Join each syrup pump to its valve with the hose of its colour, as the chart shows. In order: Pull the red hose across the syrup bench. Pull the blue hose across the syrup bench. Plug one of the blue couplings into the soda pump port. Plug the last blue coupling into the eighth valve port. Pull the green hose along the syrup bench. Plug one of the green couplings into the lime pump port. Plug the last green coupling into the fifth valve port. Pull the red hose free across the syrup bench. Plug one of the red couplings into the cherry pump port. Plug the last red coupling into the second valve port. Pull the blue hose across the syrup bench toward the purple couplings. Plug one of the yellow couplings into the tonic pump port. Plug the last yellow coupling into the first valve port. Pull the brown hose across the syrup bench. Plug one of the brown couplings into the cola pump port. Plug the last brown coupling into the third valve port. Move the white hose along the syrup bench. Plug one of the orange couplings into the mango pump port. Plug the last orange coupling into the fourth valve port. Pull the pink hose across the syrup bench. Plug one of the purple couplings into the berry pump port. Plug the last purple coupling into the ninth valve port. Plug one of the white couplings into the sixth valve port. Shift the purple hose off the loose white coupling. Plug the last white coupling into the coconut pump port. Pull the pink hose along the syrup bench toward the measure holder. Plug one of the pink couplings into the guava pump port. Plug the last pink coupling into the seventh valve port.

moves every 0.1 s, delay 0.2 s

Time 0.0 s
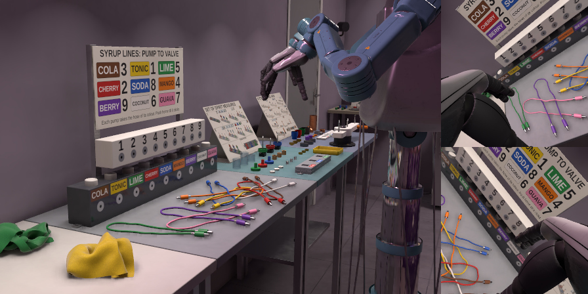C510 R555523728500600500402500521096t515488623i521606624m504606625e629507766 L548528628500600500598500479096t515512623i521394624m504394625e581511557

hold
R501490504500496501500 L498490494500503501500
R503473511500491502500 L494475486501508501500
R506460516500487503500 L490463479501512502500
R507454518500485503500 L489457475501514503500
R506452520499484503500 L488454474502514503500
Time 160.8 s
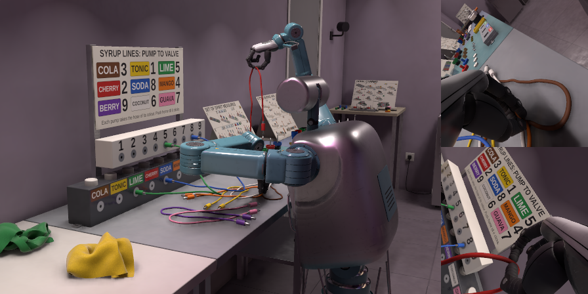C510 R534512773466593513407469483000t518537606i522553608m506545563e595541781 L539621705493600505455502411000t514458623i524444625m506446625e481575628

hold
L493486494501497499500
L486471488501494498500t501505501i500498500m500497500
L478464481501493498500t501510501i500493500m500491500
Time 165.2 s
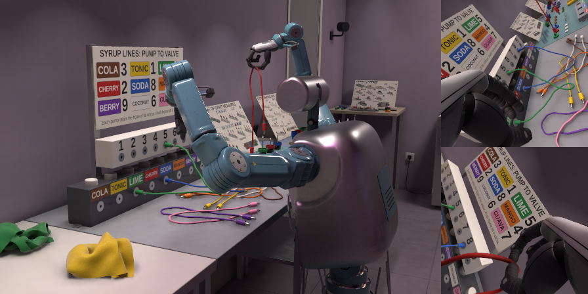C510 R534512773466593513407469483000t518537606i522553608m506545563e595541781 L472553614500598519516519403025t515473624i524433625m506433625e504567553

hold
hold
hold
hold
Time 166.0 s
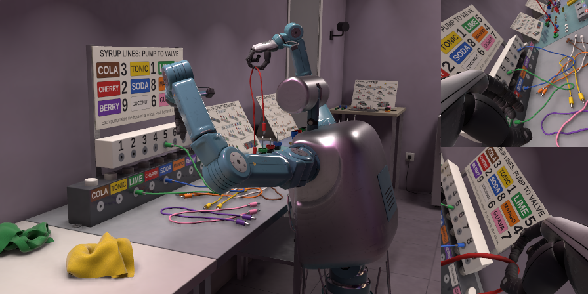C510 R534512773466593513407469483000t518537606i522553608m506545563e595541781 L472553614500598519516519403025t515473624i524433625m506433625e504567553

hold
hold
hold
hold
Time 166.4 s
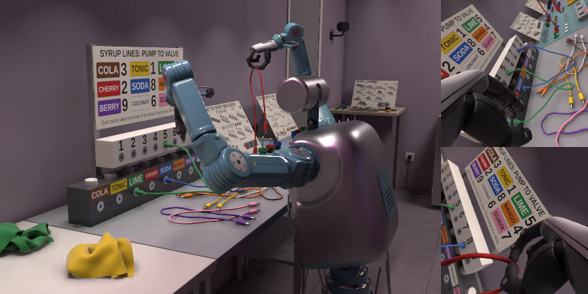C510 R534512773466593513407469483000t518537606i522553608m506545563e595541781 L472553614500598519516519403025t515473624i524433625m506433625e504567553

hold
hold
hold
hold
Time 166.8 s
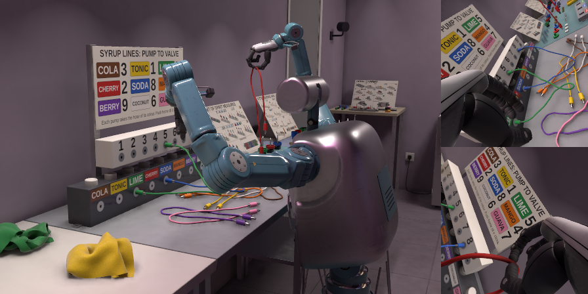C510 R534512773466593513407469483000t518537606i522553608m506545563e595541781 L472553614500598519516519403025t515473624i524433625m506433625e504567553

hold
hold
hold
hold
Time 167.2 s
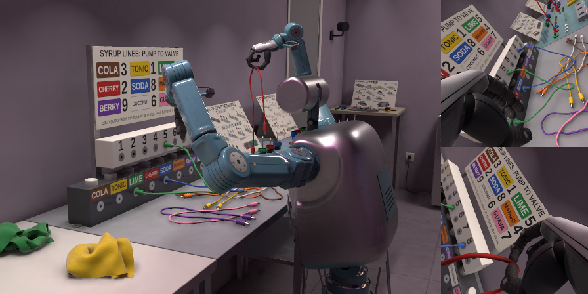C510 R534512773466593513407469483000t518537606i522553608m506545563e595541781 L472553614500598519516519403025t515473624i524433625m506433625e504567553

hold
hold
hold
hold
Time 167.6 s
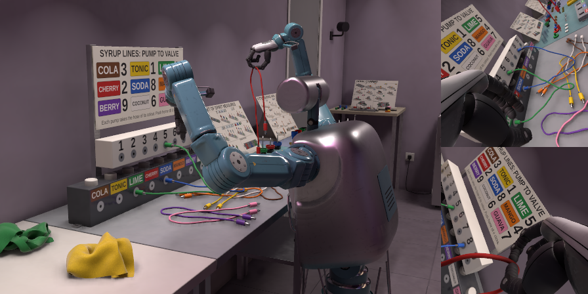C510 R534512773466593513407469483000t518537606i522553608m506545563e595541781 L472553614500598519516519403025t515473624i524433625m506433625e504567553

hold
hold
hold
hold
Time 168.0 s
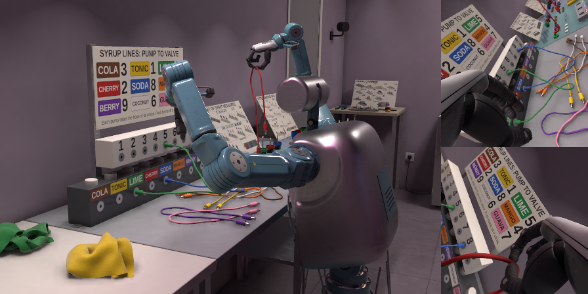C510 R534512773466593513407469483000t518537606i522553608m506545563e595541781 L472553614500598519516519403025t515473624i524433625m506433625e504567553

hold
hold
hold
hold
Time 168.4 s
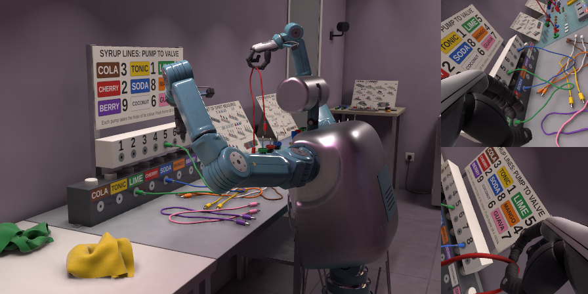C510 R534512773466593513407469483000t518537606i522553608m506545563e595541781 L472553614500598519516519403025t515473624i524433625m506433625e504567553

hold
hold
hold
hold
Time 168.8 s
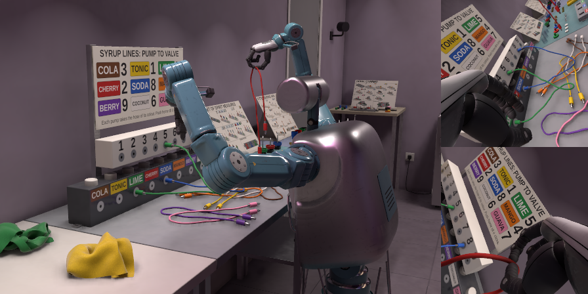C510 R534512773466593513407469483000t518537606i522553608m506545563e595541781 L472553614500598519516519403025t515473624i524433625m506433625e504567553

hold
hold
hold
hold
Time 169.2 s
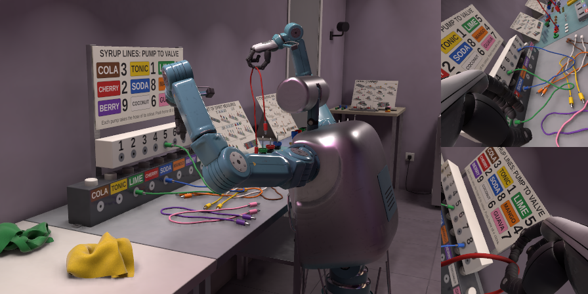C510 R534512773466593513407469483000t518537606i522553608m506545563e595541781 L472553614500598519516519403025t515473624i524433625m506433625e504567553

hold
hold
hold
hold
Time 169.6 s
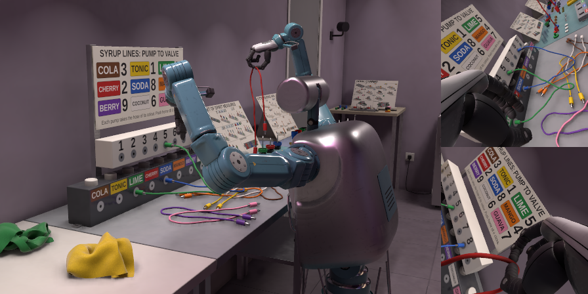C510 R534512773466593513407469483000t518537606i522553608m506545563e595541781 L472553614500598519516519403025t515473624i524433625m506433625e504567553

hold
hold
hold
hold
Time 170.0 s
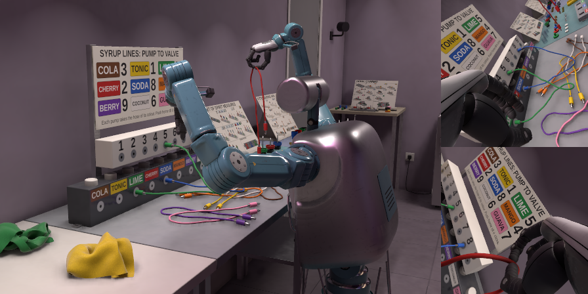C510 R534512773466593513407469483000t518537606i522553608m506545563e595541781 L472553614500598519516519403025t515473624i524433625m506433625e504567553

hold
hold
hold
hold
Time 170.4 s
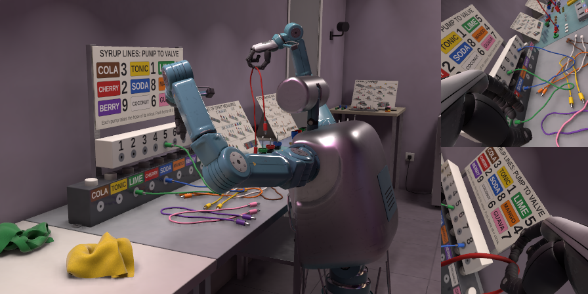C510 R534512773466593513407469483000t518537606i522553608m506545563e595541781 L472553614500598519516519403025t515473624i524433625m506433625e504567553

hold
hold
hold
hold
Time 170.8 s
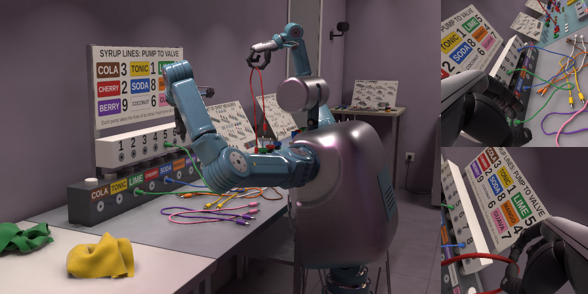C510 R534512773466593513407469483000t518537606i522553608m506545563e595541781 L472553614500598519516519403025t515473624i524433625m506433625e504567553

hold
hold
R487494489498500503500
R474488477496500507500
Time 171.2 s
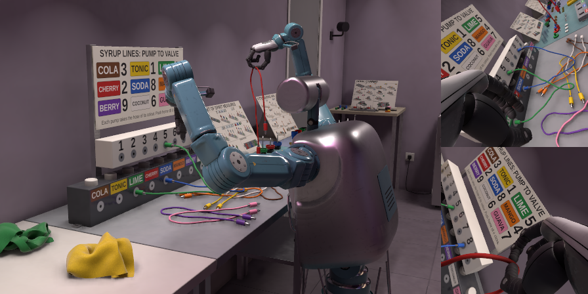C510 R534512773466593513407469483000t518537606i522553608m506545563e595541781 L472553614500598519516519403025t515473624i524433625m506433625e504567553

R465484469495500509500
R462483468495499510500
R462483467495499511500
R462484466495499511500
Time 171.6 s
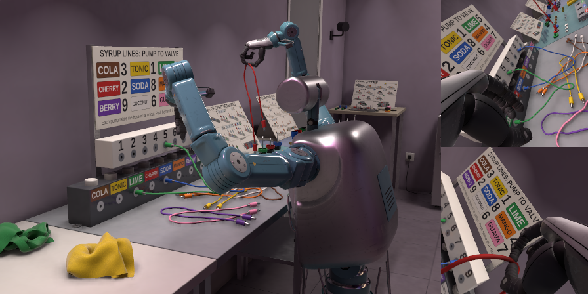C510 R522507762457590508410459485000t518537606i522553608m506545563e587539777 L472553614500598519516519403025t515473624i524433625m506433625e504567553

R462483466495499511500e482494488
R461483467495499511500
R462483467496499511500
R462484467496499511500
